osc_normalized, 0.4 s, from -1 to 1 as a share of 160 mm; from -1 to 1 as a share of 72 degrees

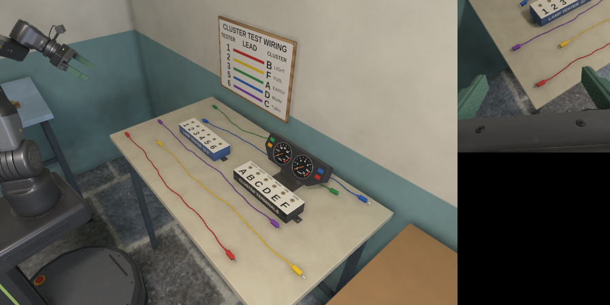R 424 177 289, 56 -48 -68, -61 -79 5, 110. Base. Camera -7 -971 761, 56 55 -62, 68 -73 -2

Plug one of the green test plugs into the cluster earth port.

[0.000, -0.005, 0.001, 0.000, 0.000, 0.000, -1.00, 0.011, -0.383, 0.002]
